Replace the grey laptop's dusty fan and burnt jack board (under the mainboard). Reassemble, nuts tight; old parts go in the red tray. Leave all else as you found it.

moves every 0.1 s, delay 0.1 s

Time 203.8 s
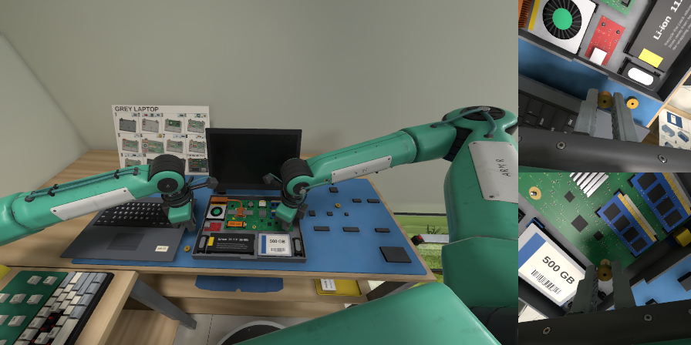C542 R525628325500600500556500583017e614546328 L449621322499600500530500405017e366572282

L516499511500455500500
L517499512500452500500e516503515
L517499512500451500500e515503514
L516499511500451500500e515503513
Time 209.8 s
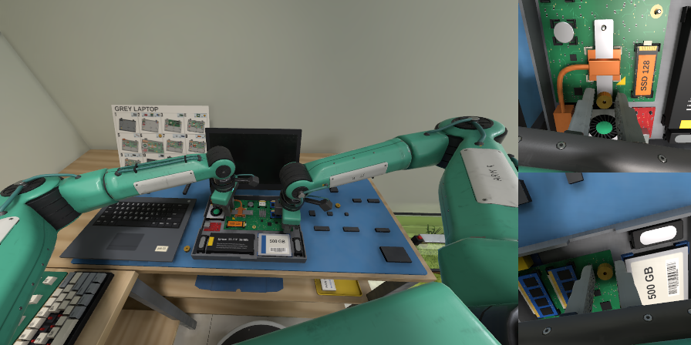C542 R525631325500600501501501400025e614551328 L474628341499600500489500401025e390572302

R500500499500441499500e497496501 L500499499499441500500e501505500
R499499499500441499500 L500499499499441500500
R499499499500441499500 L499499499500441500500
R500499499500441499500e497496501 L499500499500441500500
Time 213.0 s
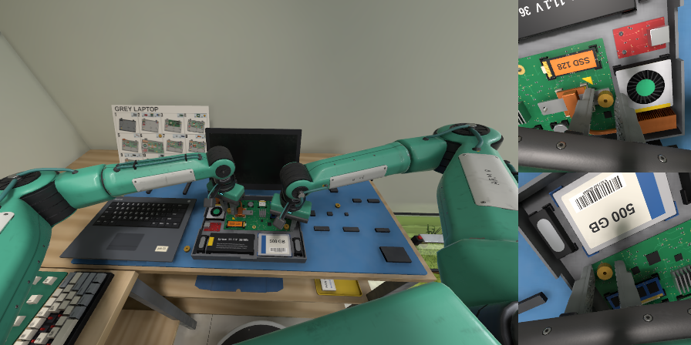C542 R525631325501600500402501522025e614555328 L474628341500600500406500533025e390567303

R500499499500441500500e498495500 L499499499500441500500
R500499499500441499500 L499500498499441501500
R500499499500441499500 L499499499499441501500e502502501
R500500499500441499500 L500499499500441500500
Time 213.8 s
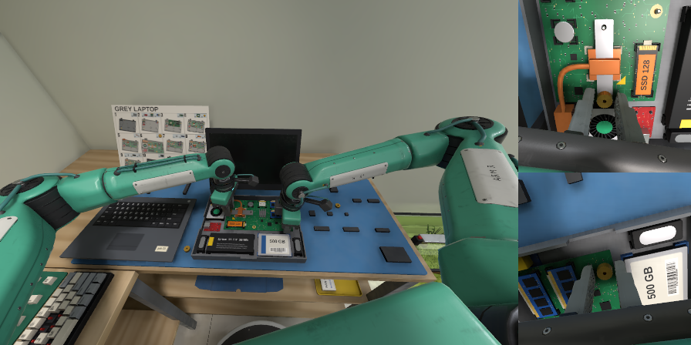C542 R525631325500600501501501400025e614551329 L474628341500600500489500401025e390571302

R500499499500441499500 L500499499499441500500
R499499499500441499500e499495501 L500499499500441500500
R499499499500441499500 L500499499500441500500e502506500
R500499499500441499500 L499499499499441500500
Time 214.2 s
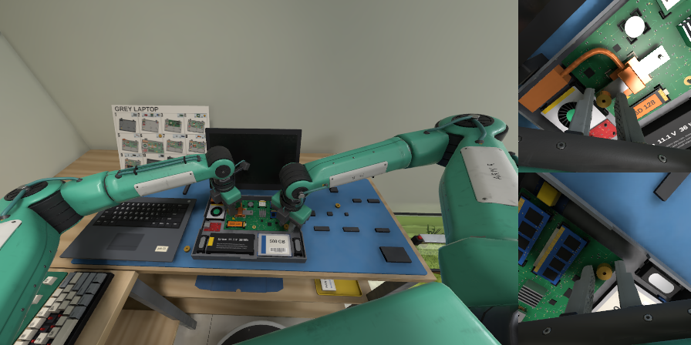C542 R525631325501600501579500438025e613549329 L474628341500600500570501429025e390574302

R500499499500441500500 L499499499499441500500
R500500499499441499500e499497500 L500500499500441500500e502507499
R499499499500449499475 L500499499500449500475
R499499499500491500500 L499499499500490500500
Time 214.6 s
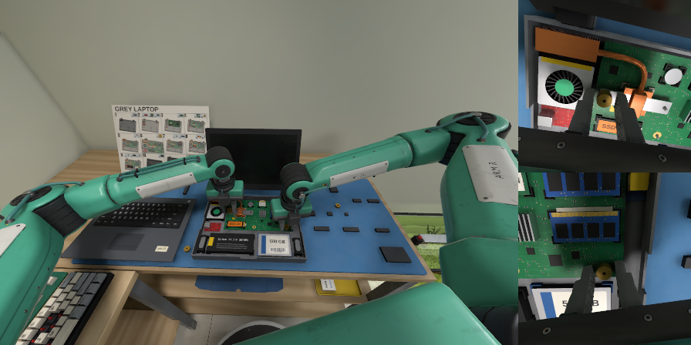C542 R525631325500600501597500523025e613548329 L474628341500600500599500511025e390577301

R500499499500535500500e501502500 L500500499500535500500
R500499499500555500500 L500500499500556500500e500491502
R500499499500559501500 L500500499500560500500
R499499499500560501500 L500500499501560500500
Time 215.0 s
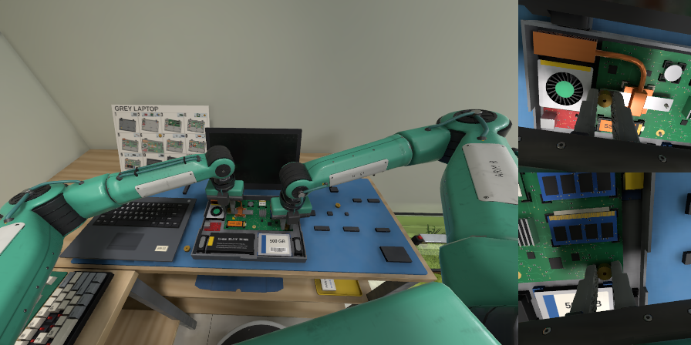C542 R525631325501600501600499495017e613548329 L474628341499600500599501483017e390576302

R499499499500560501500e501505500 L500500499501559499500
R499499499501559501500 L500500499500559499500
R499499499501559501500e500503500 L500500499500559500500e500493501
R499499499500559501500 L500500499501559500500
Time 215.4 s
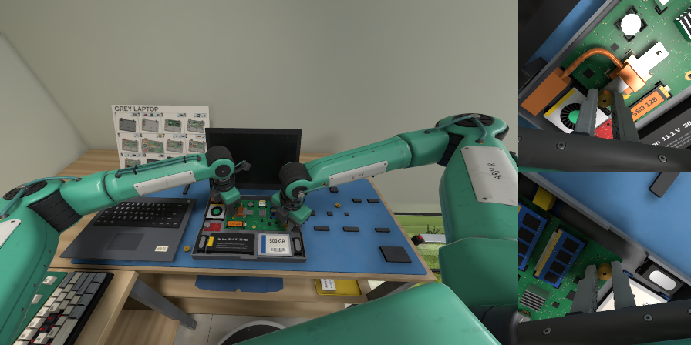C542 R525631325501600501558500419017e613550329 L474628341499600500548500412017e390573302

R499499499500559501500 L500500499501559499500
R499499499501559501500e501504500 L500499499500559499500e501495501
R499499499501559501500 L500499499500559500500
R499499499501559501500e501503500 L500499499501559500500
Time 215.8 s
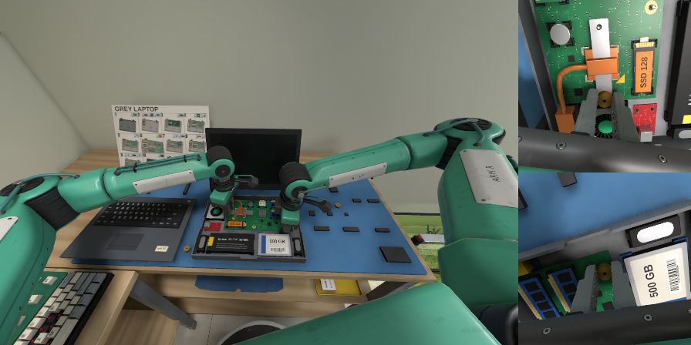C542 R525631325501600500472501404017e614552329 L474628341499600500461499408017e390571302

R499499499501559501500 L500499499501559499500
R499499499501559501500 L500499499501559499500e501495501
R499499499500559501500e499504500 L500499499501559499500
R499499499500559501500 L500499499501559499500
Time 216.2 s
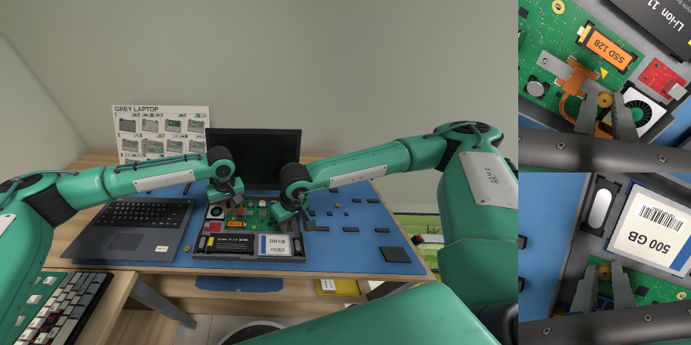C542 R525631325501600501408501461017e614554328 L474628341499600500404499473017e390568303

R499499499500559501500 L500499499500559499500
R499499499500559501500e500503500 L500499499500559499500
R500499499500555501500 L500499499500555499500
R500499499501534501500 L500499499500534499500
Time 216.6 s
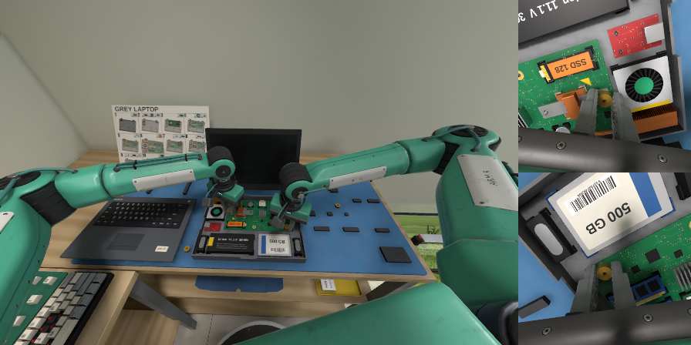C542 R525631325501600501412500548017e614556328 L474628341499600500419499558017e390567303

R500499499501512500500 L501499499500512499500
R500499499500502500500
hold
R500499499500496500510 L500499499500496499510e500499500
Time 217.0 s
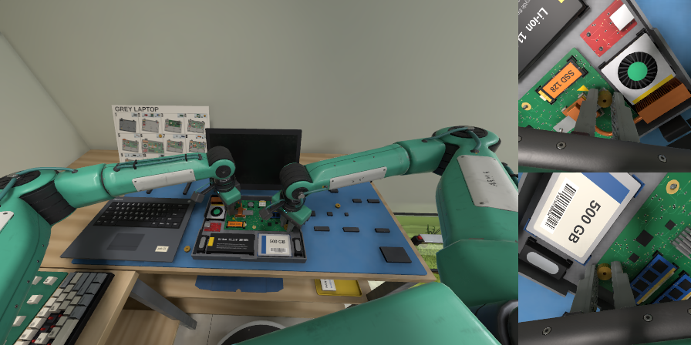C542 R525631325500600501431500572017e615557328 L474628341499600500440499580017e390567303

R500499499500475500508 L500499499500475500508e500500500
R499499499500453499500 L500499499500452500500
R499499499500443499500e496494501 L500500499500442500500e500505499
R499499499500441499500 L499500499500441500500
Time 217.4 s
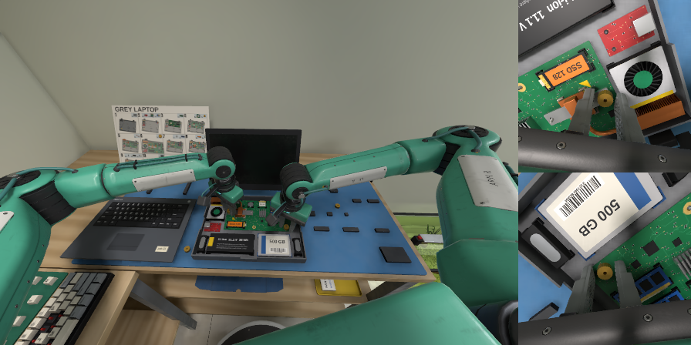C542 R525631325500600501410500543025e614556328 L474628341499600500415499553025e390567303

R500499499500441500500 L500499499500441500500
R500499499500441500500e499496500 L500499499500441500500e501504500
R500499499500441499500 L500499498499441500500
R500499499500441499500 L499499499499441500500
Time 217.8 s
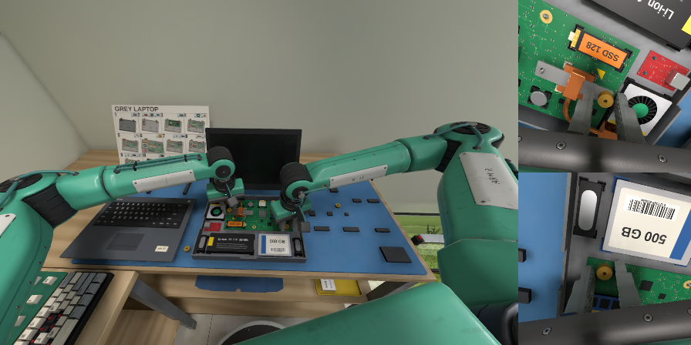C542 R525631325500600501410500456025e614554328 L474628341499600500406500467025e390569303

R500499499500441499500e499496500 L499500499500441500500e502504500
R500499499500441500500 L499499499500441501500
R499499499500441500500e497494501 L499499499500441501500
R499499499500441499500 L500499499500441500500
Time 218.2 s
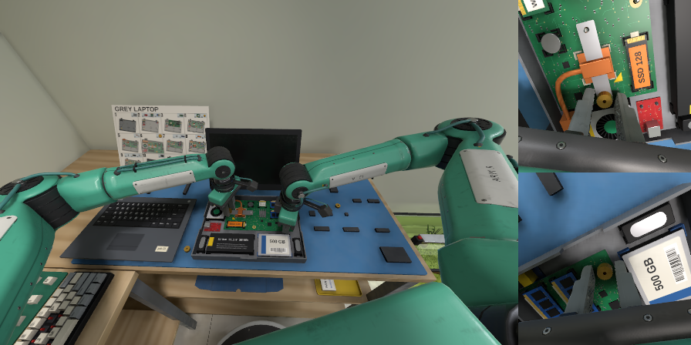C542 R525631325500600501478501402025e614552328 L474628341499600500467500406025e390571302

R499499499500441499500 L500499499499441500500
R500499499500441500500 L499499499499441500500e501506500
R500499500500441500500e500496499 L500499499500441500500
R500499499500441499500 L500499499500441500500
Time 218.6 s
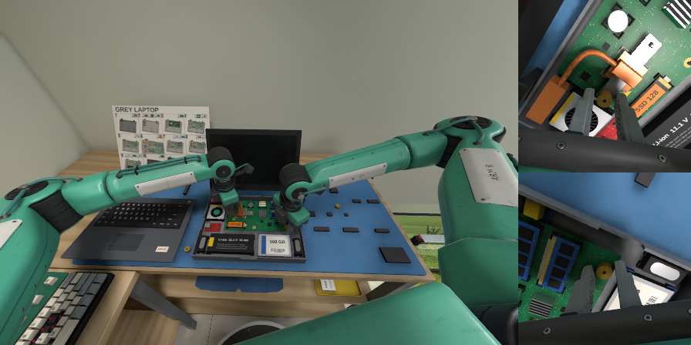C542 R525631325500600501563500422025e614551329 L474628341499600500553500415025e390573302

R499499498500441499500e496495502 L499499499500441500500
R499499499500441499500 L499499499500441500500
R500500499500441499500 L500500499500441500500
R500500499500449499475 L500501499499449500475
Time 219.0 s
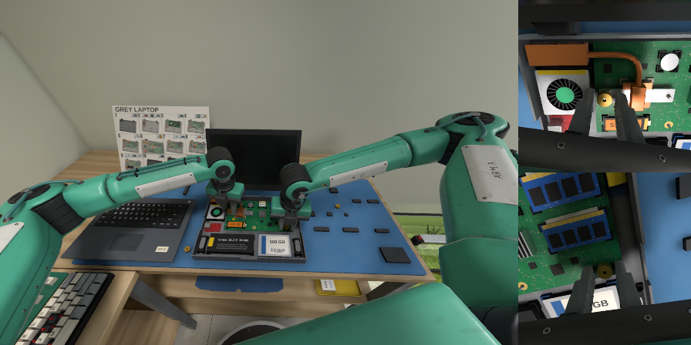C542 R525632325500600501600500501025e613549329 L474629341499600500599501489025e390577301

R500499500500490500500e499498500 L500499499500491500500e500499501
R499498499500535500500 L500499499500535500500
R500498499500556500500 L500499499500556499500
R500499499500559501500e500503500 L500499499501559499500
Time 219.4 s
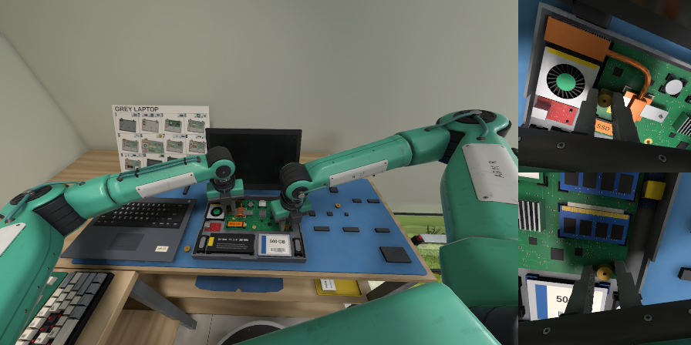C542 R525631325501600501599499517025e613548329 L474628341499600500600501505017e391576302

R500500499501559501500 L500499499501559500500
R499500499501559501500 L500499499501559500500
R499499499500559501500e501505500 L500499499500559500500e501493502
R499499499500559501500 L500499499500559500500
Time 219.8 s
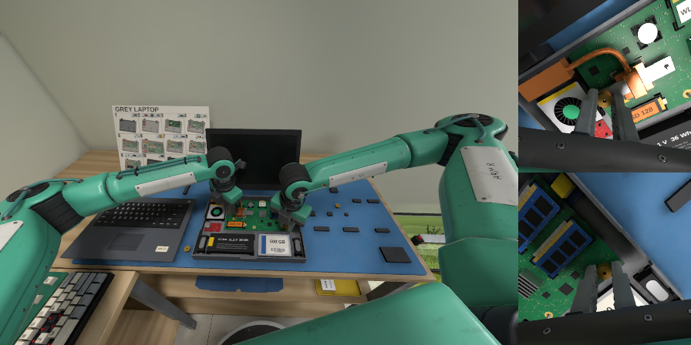C542 R525631325501600501575500433017e613550329 L474629341499600500566501425017e390574302

R499499499501559501500e501504500 L500499499501560499500
R499499499501559501500 L500499499501560499500
R499499499501559501500e501504500 L500499499501559499500e500493501
R499499499501559501500 L500499499501559500500
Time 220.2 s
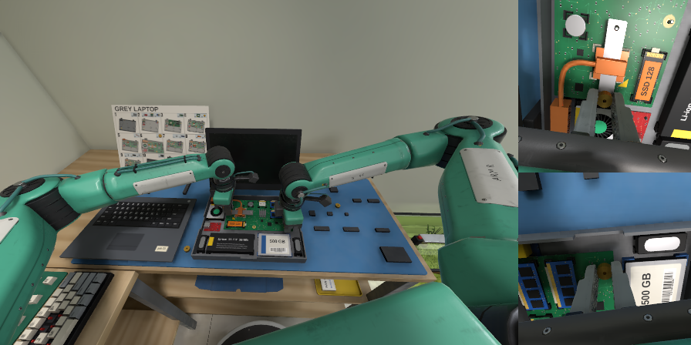C542 R525631325501600500495500400017e614552329 L474628341500600500482500402017e390571302

R499499499501559501500e501504500 L500499499501559500500
R499499499501559501500 L500499499501559500500
R499499499501559501500e501504500 L500499499500559499500
R499499499500559501500 L500499499500559499500
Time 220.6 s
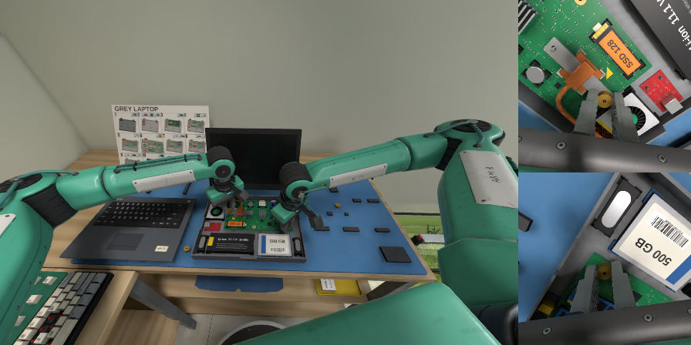C542 R525631325501600501419501442017e614553328 L474628341499600500412499452017e390569303

R499499499500559501500e500504500 L500499499501559499500e501494501
R499499499500559501500 L500499499501559499500
R499499499500559501500 L500499499501559499500
R499499499500551501510e500503500 L500499499500551499510
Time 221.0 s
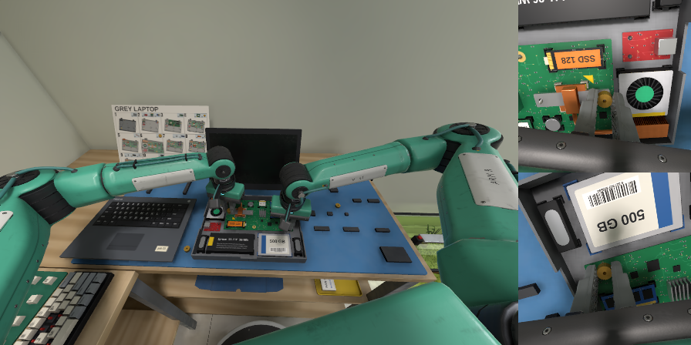C542 R525631325500600501404500527017e615555328 L474628341499600500408499539017e390566303

R500499499500509500508 L501499499500509499508
R500499499500465500500 L500499499500465500500
R500500499500445500500e499496501 L499499499500445500500e499504500
R499499499500441499500 L499499499500441500500
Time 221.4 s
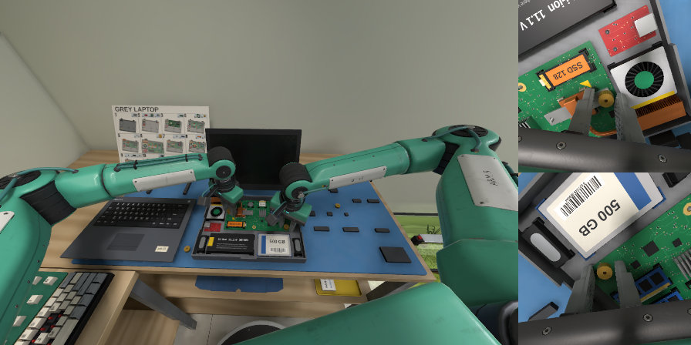C542 R525631325500600501409500542025e615556328 L474628341499600500415499553025e390567303

R499499499500441499500 L499499499500441500500
R499499499500441500500e499496500 L499499499500441500500e501503500
R500499499500441500500 L500499499499440500500
R500499499500441500500 L500499499499441500500
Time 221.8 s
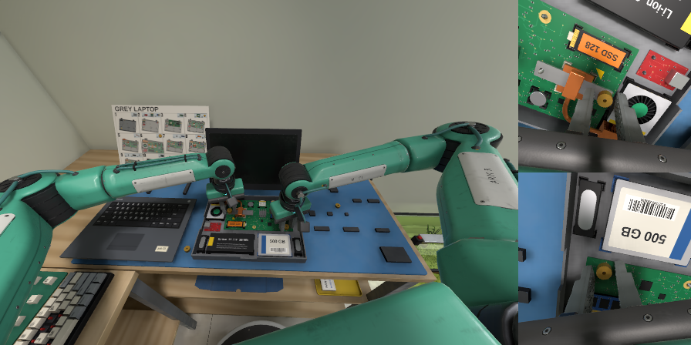C542 R525631325500600500410501456025e614554328 L474628341500600500405500467025e390568302

R500499499500441499500e499496501 L500500499500441501500
R500499499501441499500 L500499499500441501500
R499499499500441500500e498494501 L499499499500441500500e501505500
R499500499500441499500 L499500499500441500500
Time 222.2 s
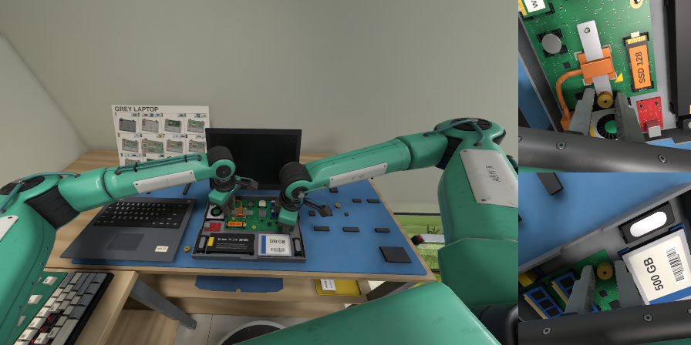C542 R525631325501600501478501402025e614552329 L475628341499600500467500406025e390571302

R500499499500441499500 L499499499500441500500
R500499499500441499500e499496500 L500499499499441500500e502504500
R500499499500441500500 L500499499499441500500
R499499499500441499500 L500499499500441500500
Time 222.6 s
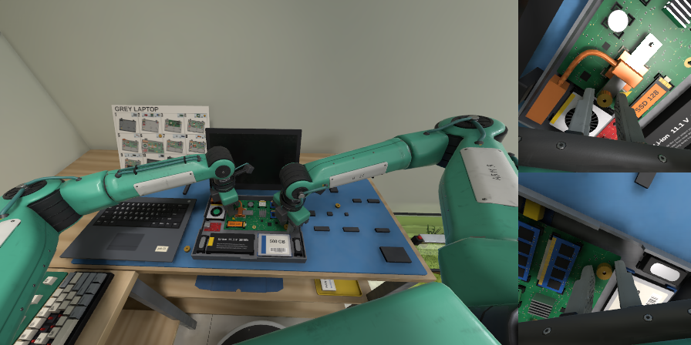C542 R525631325501600501563500422025e613550329 L474628341499600500553500415025e390573302

R499499499500441499500e498496501 L499499499500441500500
R499499499500441499500 L499499499500441500500
R500499499500441499500e498495501 L499499499499441500500e502506500
R500499499500449499475 L500499499499449500475
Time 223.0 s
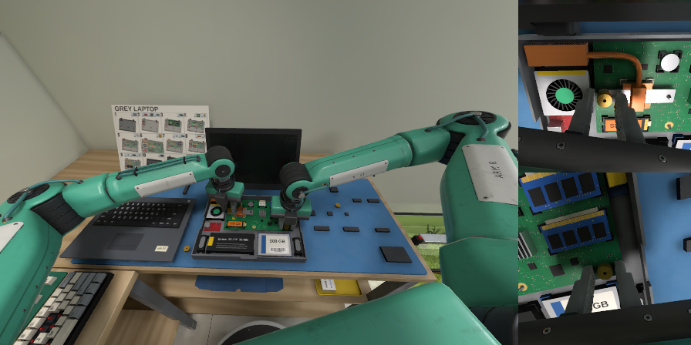C542 R525631325500600501600500501025e613548329 L474628341500600500599501489025e390576302

R500499499500490500500 L500499499500491500500
R500500499500535500500e499503501 L500500498501535500500
R500500499500556500500 L500500498501555500500
R500500499500559501500e500504500 L500500498500560500500
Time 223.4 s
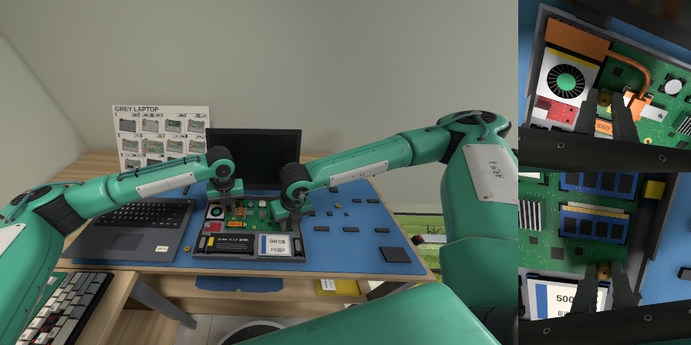C542 R525631325500600501598499517017e613548329 L474628341499600500600501505017e390577302

R499500499500559501500 L500500498500560500500
R499499499500559501500 L500500498500560500500e499493501
R499499499500559501500e501504500 L500500498500560500500
R499499499501559501500 L500500498500559499500
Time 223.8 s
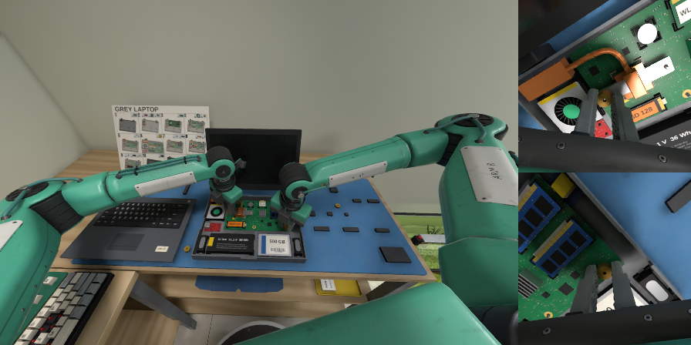C542 R525631325501600501575500434017e613550329 L474628341499600500566501425017e390574302

R499499499501559501500e500504500 L500500499500559499500
R499499499501559501500 L500500499500559500500
R499499499501559501500 L500500499501559500500e500494501
R499499499501559501500e501504500 L500500499501559499500
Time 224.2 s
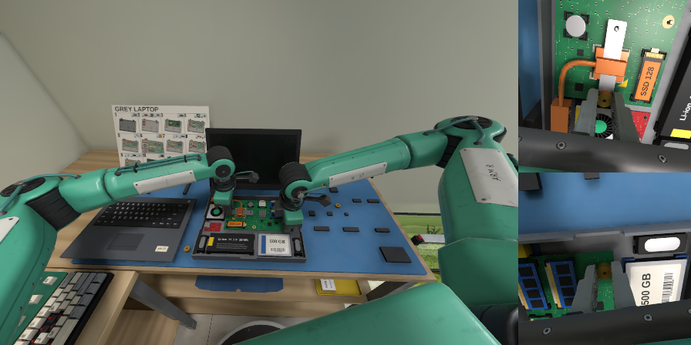C542 R525631325501600500495500400017e613552329 L474628341499600500483500402017e390571302

R499499499501559501500 L500500499501559499500
R499499499501559501500e500504500 L500500499501559499500
R499499499501559501500 L500500499501559499500
R499499499501559501500e500505500 L500500499501559499500
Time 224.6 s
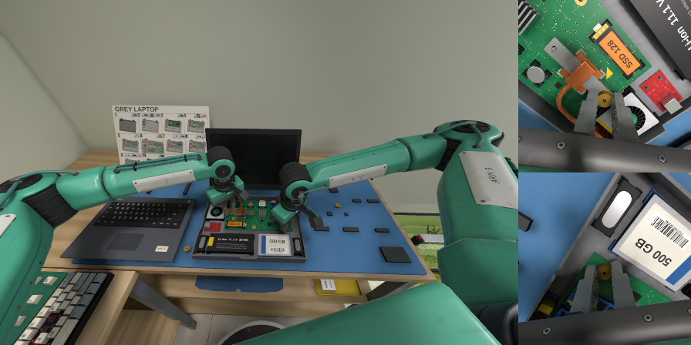C542 R525631325501600501419501441017e614553329 L474628341499600500412499452017e390569303

R499499499500559501500 L500500499501559499500
R499499499500560501500e500503500 L500500499501559499500e502496501
R499499499500560501500 L500500499500559499500
R499499499500555501500 L501500499500555499500
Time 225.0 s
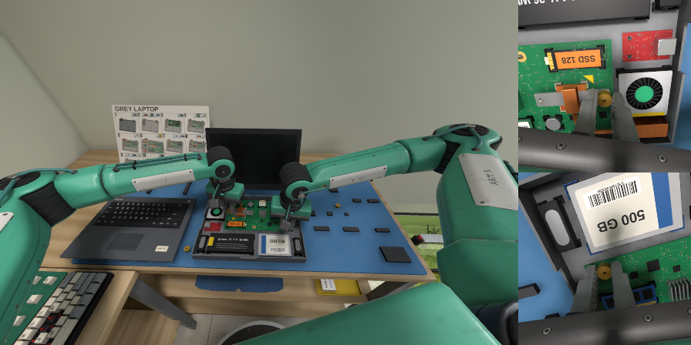C542 R525631325501600501404500527017e615555328 L474628341499600500408499538017e390567303

R500499499500534501500 L501500499500534499500
L501500499500512499500
hold
hold
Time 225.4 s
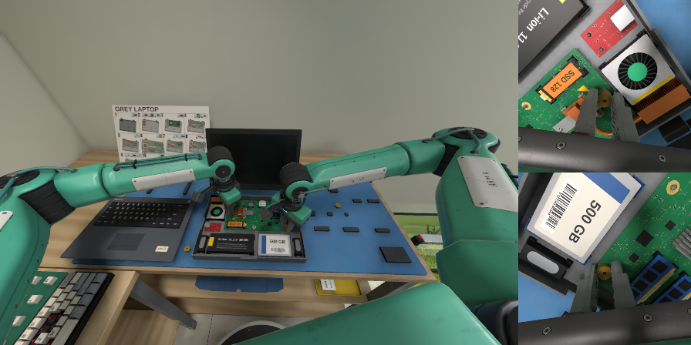C542 R525631325500600501431500572017e615557328 L474628341499600500440500580017e390567303

R500499499500476500510e498495501 L501500499500475500510e499499500
R500499499500451499508 L501500499500450500508
R499499499500442499500 L500499499500441500500
R499499499500441500500e497494501 L499499499500441500500
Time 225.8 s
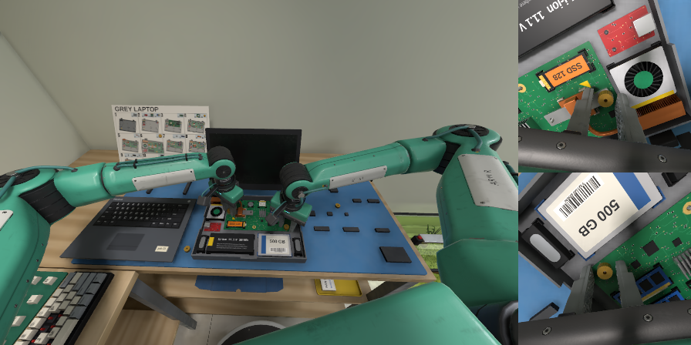C542 R525631325501600501410500543027e615556328 L474628341499600500415499553025e390566303

R500499499500441500500 L499499500500441500500
R500499499501441500500 L499499499500441500500
R500500499500441499500 L499500499500441500500e500504500
R500499500500441499500e497494501 L500499499500441500500
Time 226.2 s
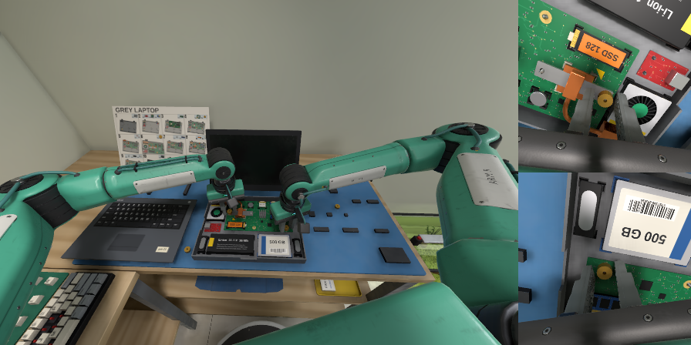C542 R525632325500600501410501456025e614555328 L474629341500600500406500467025e390570302

R499499499500442500500 L500498499499441500500
R499499499500442500500 L500498499499441500500
R500499499500441499500e497496501 L500500499500442501500
R500499499500441499500 L500500499500442501500
